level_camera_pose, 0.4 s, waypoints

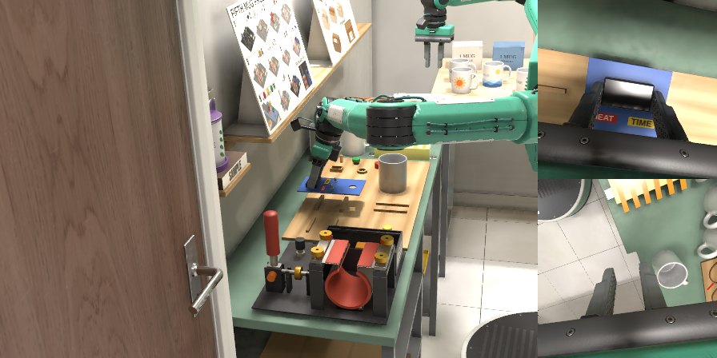R 484 564 2161, 0 100 1, -89 0 46, 28. L 74 763 1761, -29 95 10, 31 0 95, 55. Base. Camera 849, -3 39 92, 100 7 0
R621641790500600501411500546028 L518691690471595510531500595055 B500500500

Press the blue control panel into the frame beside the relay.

L523686652471595510531500595045
